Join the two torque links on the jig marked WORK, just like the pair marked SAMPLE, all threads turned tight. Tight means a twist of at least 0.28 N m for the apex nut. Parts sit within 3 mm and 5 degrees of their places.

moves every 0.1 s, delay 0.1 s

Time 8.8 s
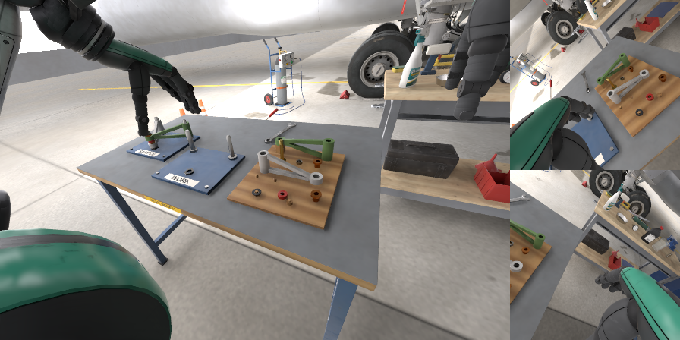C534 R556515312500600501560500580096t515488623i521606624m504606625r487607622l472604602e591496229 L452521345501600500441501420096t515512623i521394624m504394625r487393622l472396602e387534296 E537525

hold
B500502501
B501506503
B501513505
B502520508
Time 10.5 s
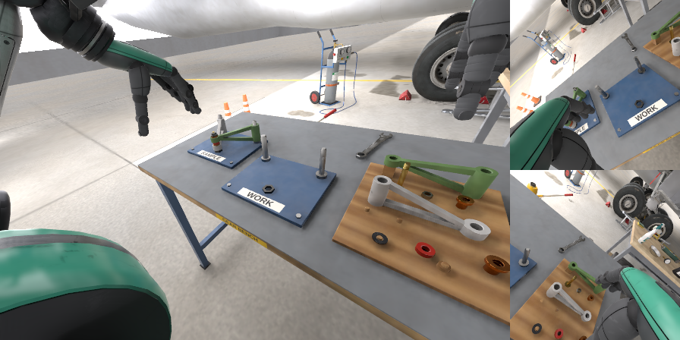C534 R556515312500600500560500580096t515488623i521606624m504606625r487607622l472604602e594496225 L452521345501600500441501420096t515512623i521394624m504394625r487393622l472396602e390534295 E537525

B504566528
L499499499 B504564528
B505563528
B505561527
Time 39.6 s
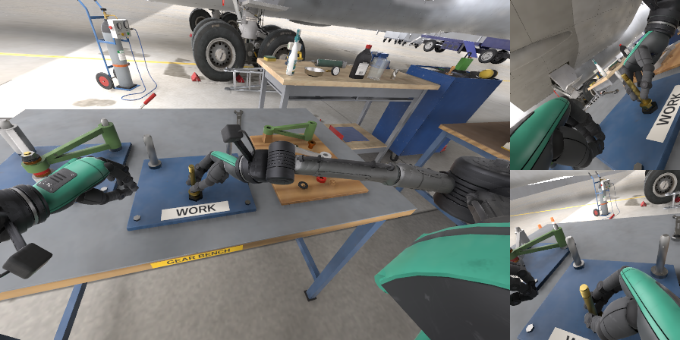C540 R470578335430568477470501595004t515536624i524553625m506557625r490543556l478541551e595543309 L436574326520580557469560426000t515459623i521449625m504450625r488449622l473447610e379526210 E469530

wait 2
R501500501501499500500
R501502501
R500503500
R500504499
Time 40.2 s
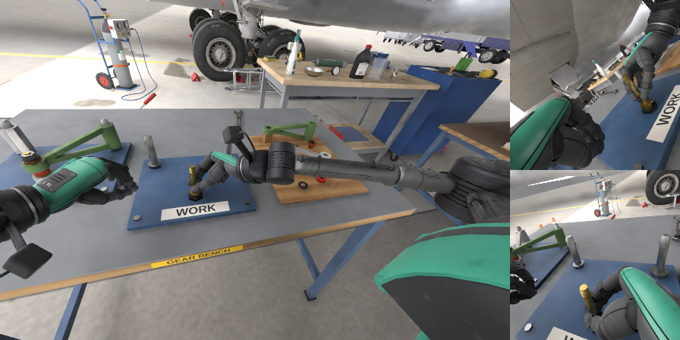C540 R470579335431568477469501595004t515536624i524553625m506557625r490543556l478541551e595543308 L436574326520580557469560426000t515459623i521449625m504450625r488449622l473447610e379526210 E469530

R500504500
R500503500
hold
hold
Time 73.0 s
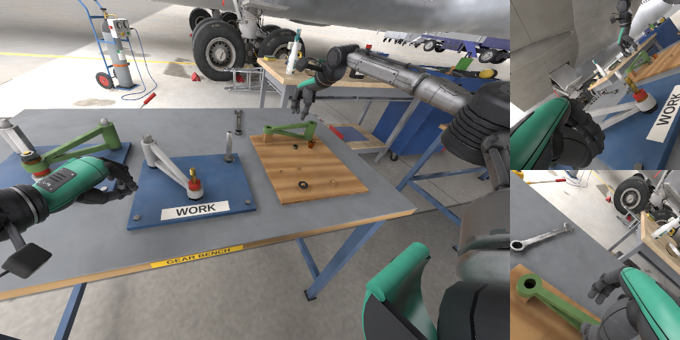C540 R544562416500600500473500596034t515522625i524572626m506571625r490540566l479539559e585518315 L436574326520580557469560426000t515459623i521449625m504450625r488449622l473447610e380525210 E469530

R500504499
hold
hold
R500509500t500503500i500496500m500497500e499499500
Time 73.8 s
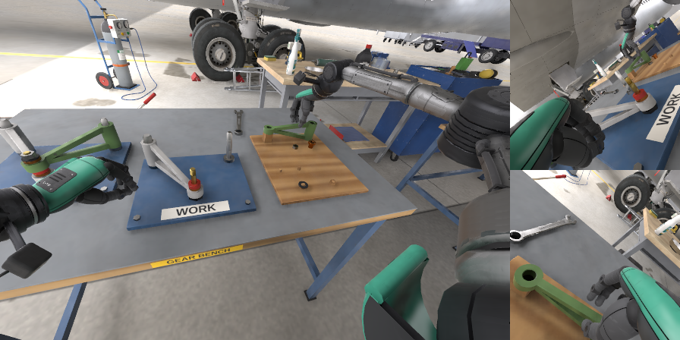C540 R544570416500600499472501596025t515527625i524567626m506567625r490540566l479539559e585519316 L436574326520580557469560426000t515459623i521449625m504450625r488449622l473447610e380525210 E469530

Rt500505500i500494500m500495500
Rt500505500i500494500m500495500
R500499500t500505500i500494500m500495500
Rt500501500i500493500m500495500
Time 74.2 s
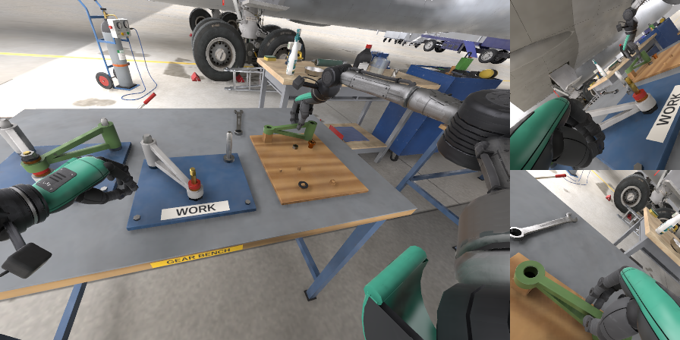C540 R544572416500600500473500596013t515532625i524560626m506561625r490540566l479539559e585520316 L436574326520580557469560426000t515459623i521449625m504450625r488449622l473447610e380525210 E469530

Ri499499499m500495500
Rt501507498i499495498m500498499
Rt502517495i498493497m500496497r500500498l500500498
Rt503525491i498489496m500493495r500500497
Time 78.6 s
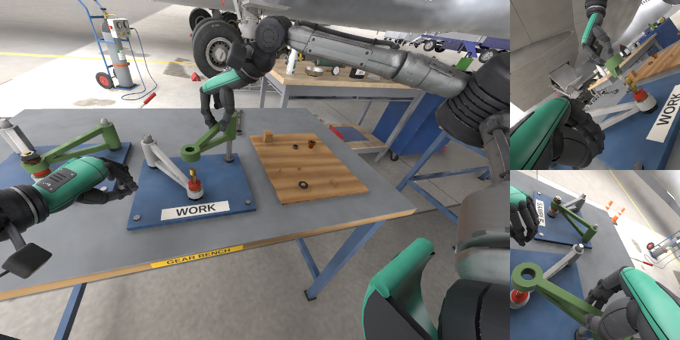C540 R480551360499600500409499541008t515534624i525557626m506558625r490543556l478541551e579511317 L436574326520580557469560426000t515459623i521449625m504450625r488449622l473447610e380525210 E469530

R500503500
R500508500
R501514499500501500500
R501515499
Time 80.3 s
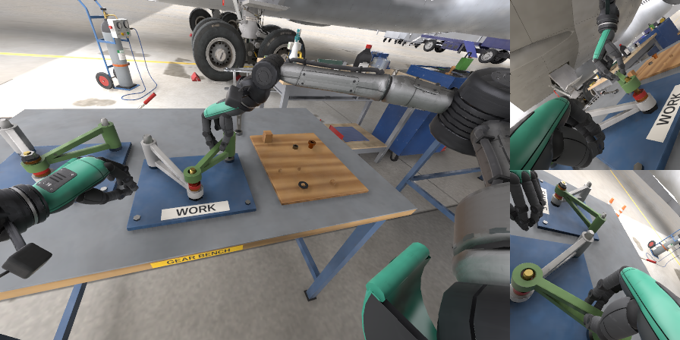C540 R480566360499600500409499542008t515534624i525557626m505558625r490543556l478541551e580515318 L436574326520580557469560426000t515459623i521449625m504450625r488449622l473447610e380525210 E469530

hold
hold
hold
R501498499500499500500
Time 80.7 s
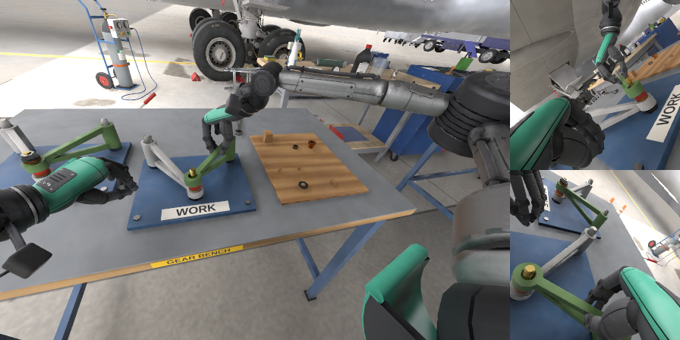C540 R480569360499600500409499542008t515534624i525557626m505558625r490543556l478541551e580516318 L436574326520580557469560426000t515459623i521449625m504450625r488449622l473447610e380525210 E469530

hold
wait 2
Rt501512497i498494498m500495498
R501498500t501500500i500499500m500499500
Rt500499500i500501500m500501500
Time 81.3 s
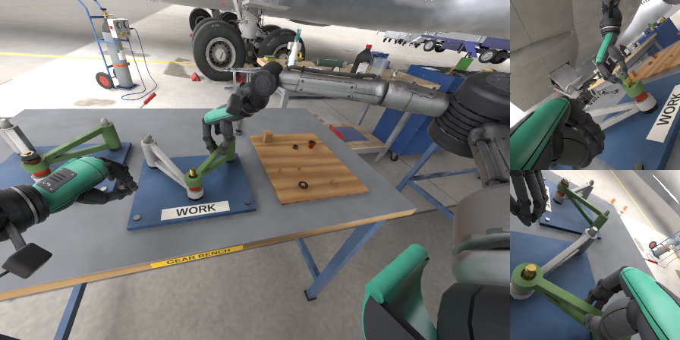C540 R480569360499600500409499541009t515534624i525557626m505558625r490543556l478541551e580516318 L436574326520580557469560426000t515459623i521449625m504450625r488449622l473447610e380525210 E469530

R501496500t500499500i500502500m500502500
R500487500t500499499i500503499m500502499
R502476500t500498500i500503500m500503500e499491498
R510466505t500493500i500510500m500508500r500498504l500500502
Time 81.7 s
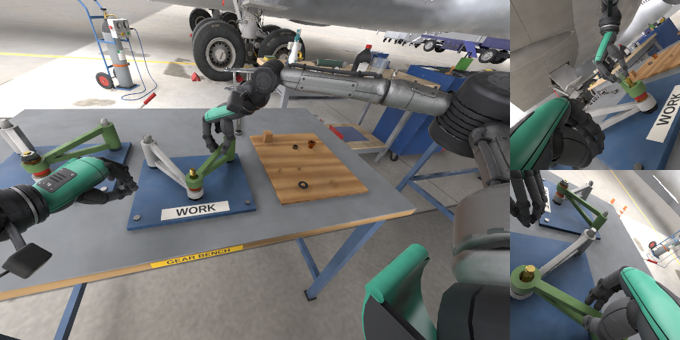C540 R480567360499600500409499541013t515532625i525560626m505560625r490543556l478541551e580516318 L436574326520580557469560426000t515459623i521449625m504450625r488449622l473447610e380525210 E469530

R520464511500501500500t500488500i499513500m500513500r500499503l500499503
R533479518500503500500t500484500i499516499m501517500r500498507l501498506
R543498524500504500500i499513499r500500504
R548510527500504499500t500492500r500500504l500500503e521513489
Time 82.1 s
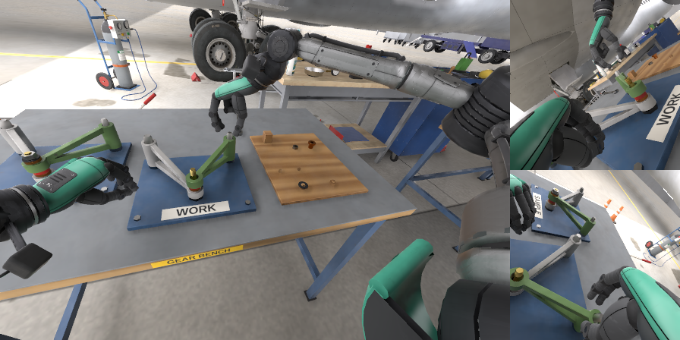C539 R488554365499600500409499542037t515521625i524573626m506573625r490542560l478540554e584514315 L436574326521580557469560427000t515459623i521449625m504450625r488449622l473447610e380525211 E469530

R548513528500504499500r500500502l500500502e519512489
R547513527500504500500m500501500r500500502l500500502e516511490
R547514526500504500500
R547514526500504499500r500499502
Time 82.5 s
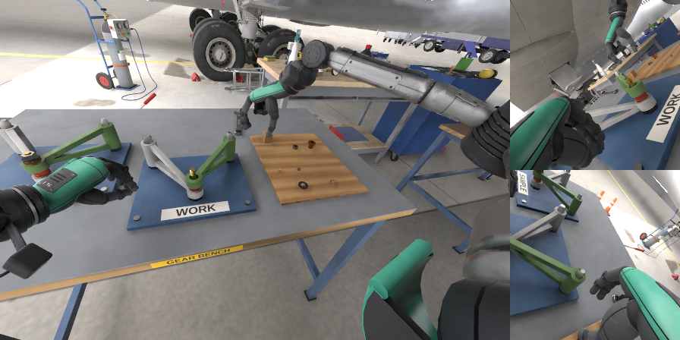C540 R508559376499600500412499548052t515513625i523581625m506580625r490541564l479540558e592520310 L436574326520580557469560426000t515459623i521449625m504450625r488449622l473447610e380525210 E469530

R548514527500504499500l500500501
R547513527500504500500
R547514526500504500500
R547513526500504499500
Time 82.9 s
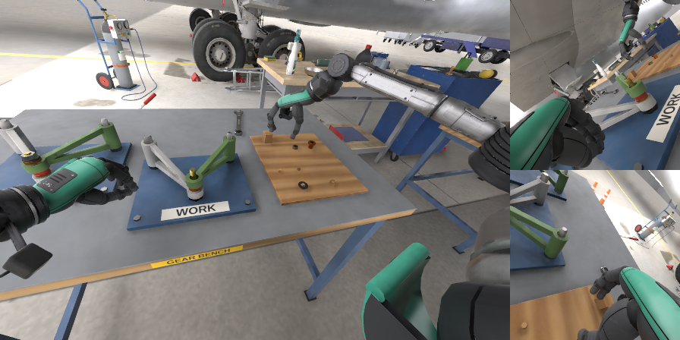C540 R528565387499600500415499553052t515513625i523581625m506580625r490540566l478539559e597524308 L436574326520580557469560426000t515459623i521449625m504450625r488449622l473447610e380525210 E469530

R547513527501504499500
R547514527501503499500e496499505
R545514525500503499500e492498507
R534512519500503500500e492499508
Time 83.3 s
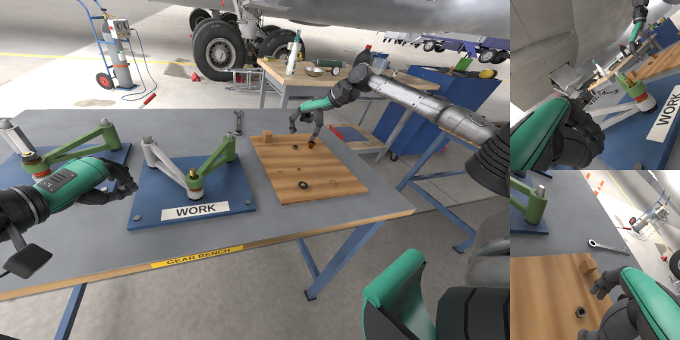C539 R548572399499600500418499557052t515513625i523581625m506580625r490540566l478539560e596526308 L436574326520580557469560426000t515459623i521449625m504450625r488449622l473447610e380525210 E469530

R521513512
R509508506501501499500
hold
R500499499
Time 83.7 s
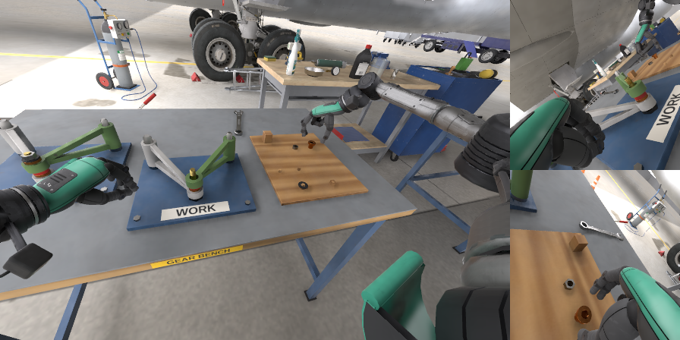C540 R558576404499600500419500559052t515513625i523581625m506580625r490540566l478539560e593526311 L436574326520580557469560426000t515459623i521449625m504450625r488449622l473447610e380525210 E469530

hold
R500501499t500503500i500497500m500497500
R500507500t500505500i500495500m500495500
R500513499m500495500
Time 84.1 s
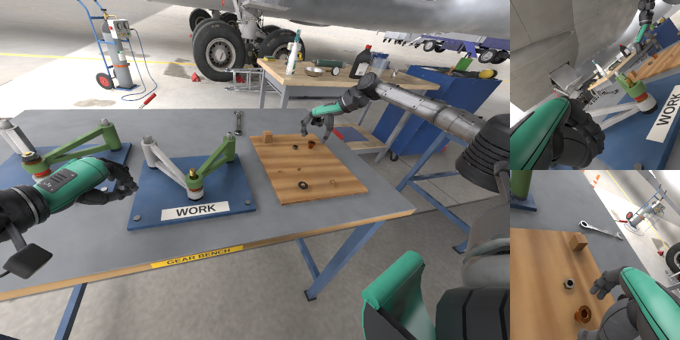C540 R558576404500600500420500559052t515513625i523580625m506580625r490540566l478539560e594526310 L436574326520580557469560426000t515459623i521449625m504450625r488449622l473447610e380525210 E469530

R500514499t500505500i500495500m500495500
R500510500t500505500i500495500m500495500
Rm500495500
Rt500505500i500496500m500495500
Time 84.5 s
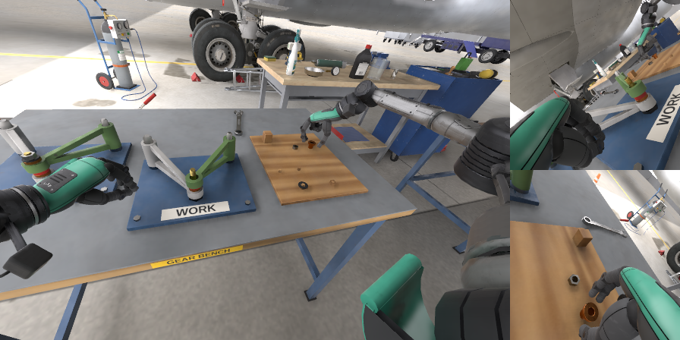C540 R558582404500600500420500559039t515519625i523574625m506573625r490540566l478539560e594527310 L436574326520580557469560426000t515459623i521449625m504450625r488449622l473447610e380525210 E469530

Rt500505500i500496500m500495500
Rt500505500i500496500m500495500
R500500499t500505500i500496500m500495500
Rt500505500i500496500m500495500
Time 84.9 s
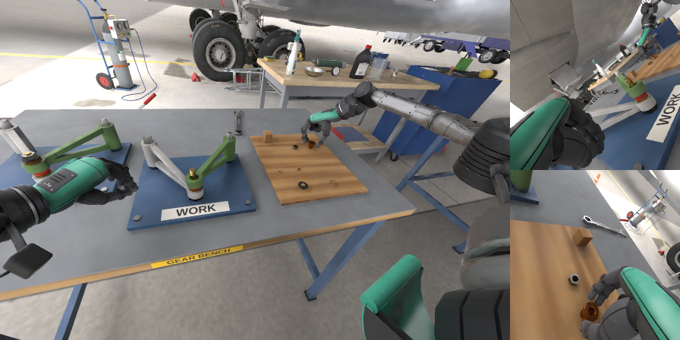C540 R558582404500600500420500559028t515525625i523569625m506567625r490540566l478539560e594527311 L436574326520580557469560426000t515459623i521449625m504450625r488449622l473447610e380525210 E469530

Rt500506500i500496500m500498500
Rt500500499i500496500m500500499
Rt500503499i501500500m500498499
R500498500t500507498i500499499m500496498r500500499l501500499
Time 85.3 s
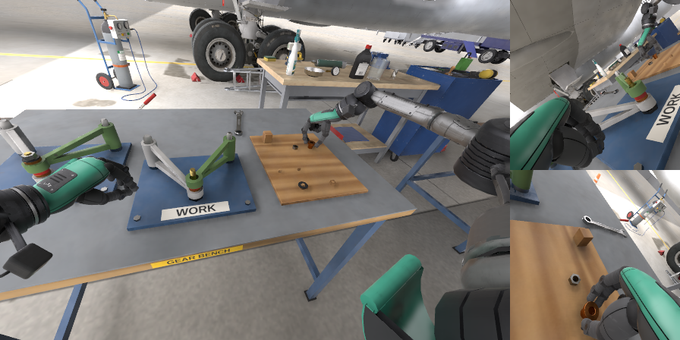C539 R558582404500600500420500559023t515527625i524565625m506565626r490540566l478539560e594527310 L436574326520580557469560426000t515459623i521449625m504450625r488449622l473447610e380525210 E469530

R498491498t500510498i500499499m500495499r500500497l501500497
R493483495t500507498m500496499
R480482484t500506499i499497500r500500497
R467485474m500495499r500500497l500500498
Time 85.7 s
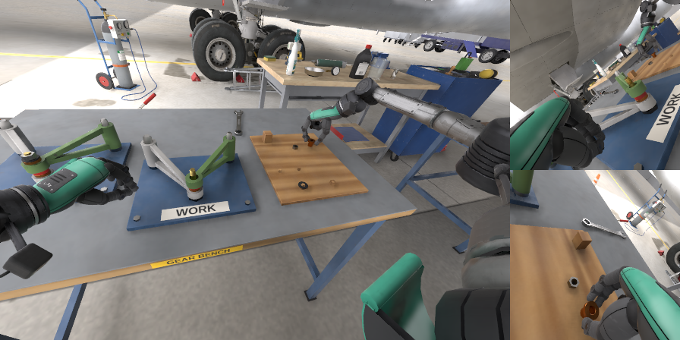C540 R557579403500600500420500559022t515528624i524566625m506565626r490540563l479539557e595527310 L436574326520580557469560426000t515459623i521449625m504450625r488449622l473447610e379525210 E469530

R460487469500501500500t500507499l500500498
R459488468r500501498l500500498
R458489468t501509498i500497499m500495498r500501498l500501498
R459490468
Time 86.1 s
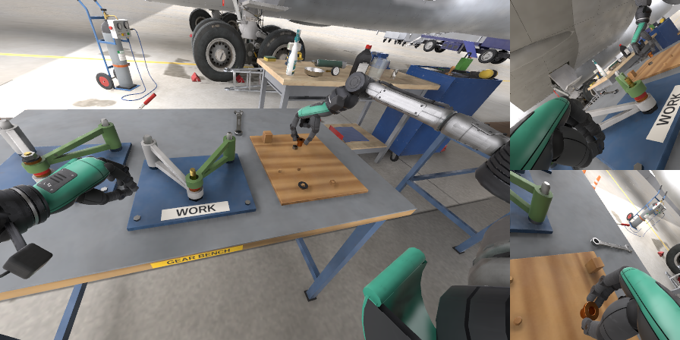C540 R542573392500600501420500560022t515528625i523565626m507565626r490540561l479540555e600528304 L436574326520580557469560426000t515459623i521449625m504450625r488449622l473447610e380525210 E469530

R459490468r499501498l500501498
R459489467499501501500
R459489467e497494504
R459489468e495492506
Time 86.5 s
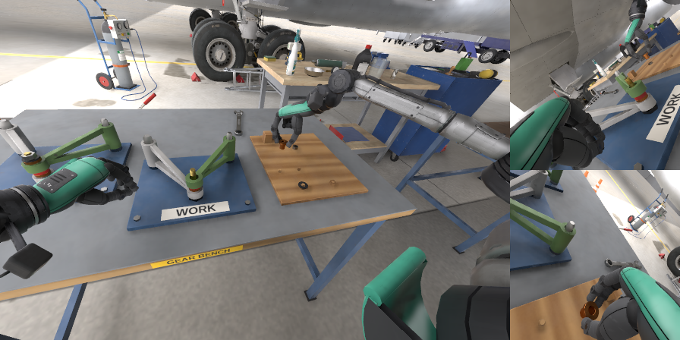C540 R524569378500600500421500561022t516528625i524565625m507564626r490542558l478541553e601528303 L436574326520580557469560426000t515459623i521449625m504450625r488449622l473447610e380525210 E469530

R459489468e492490507
R459490468e490489509
R459489468500501500500e487487511 Le499503499
R459489468e484485512
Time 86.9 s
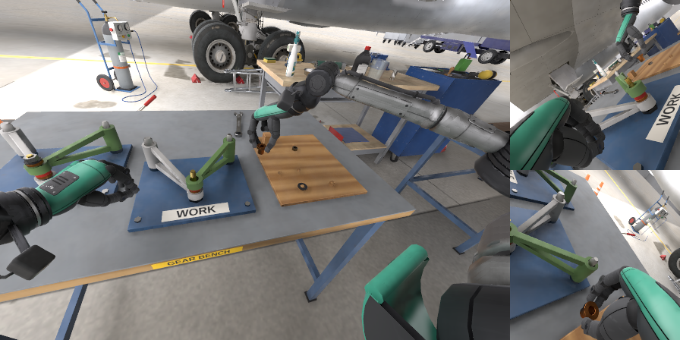C539 R507566365500600500421500561022t516528625i524565625m507564626r490542558l478541553e598525307 L436575326521580557469560426000t515459623i521449625m504450625r488449622l473447610e379526211 E469530

R459489468
R459488468499500501500
R460489467
R460489467e472479513
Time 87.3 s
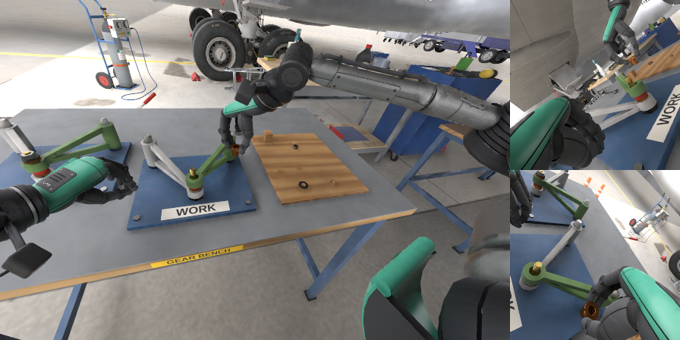C540 R490560351500600500422500562022t516528625i524565625m507564626r490542558l478541553e591517311 L436574326520580557469560426000t515459623i521449625m504450625r488449622l473447610e380526210 E469530

R459489467500501500500e468476512
R461491469e467479511
R473499478e475486507
R487506489e489496504
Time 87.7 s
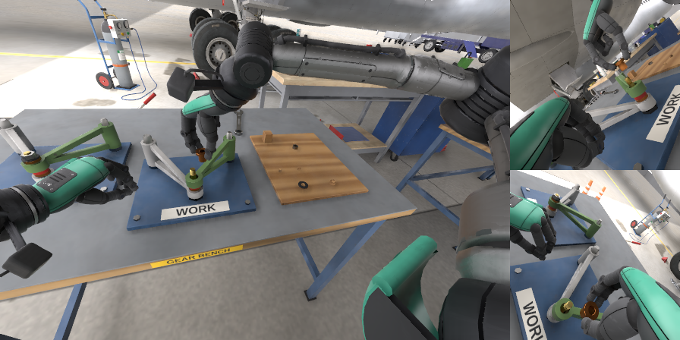C540 R473556337500600500422500563022t516528625i524565625m507564626r490542558l478541553e577508317 L436574326520580556469560426000t515459623i521449625m504450625r488449622l473447610e380526210 E469530

R497506497e496501502
hold
R500500500
hold
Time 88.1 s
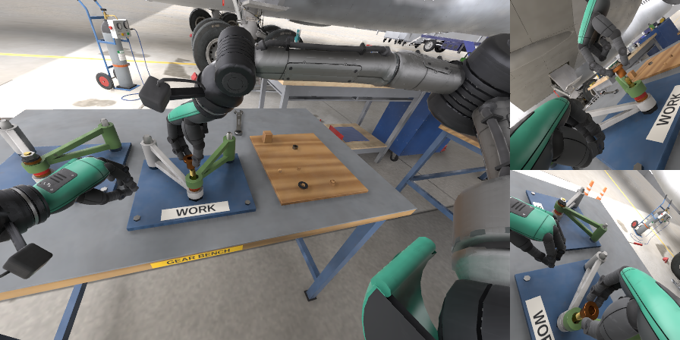C540 R469558335500600500422500563022t516528625i524565625m507564626r490542558l478541553e574507318 L436574326520580557469560426000t515459623i521449625m504450625r488449622l473447610e379526210 E469530

Rt500510498i499496499m499494498r500501499
R501502500r500501498l500501499
R502504500t500511497
R502506500l500501499
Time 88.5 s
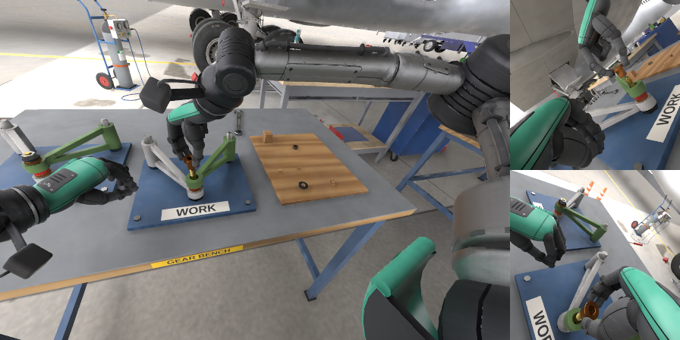C540 R469558335500600500422500563021t516528625i524565625m506564626r490542557l478541552e574507318 L436574326520580557469560426000t515459623i521449625m504450625r488449622l473447610e380526210 E469530

R501508500i499495498
R501511500
R502513499
R502511499
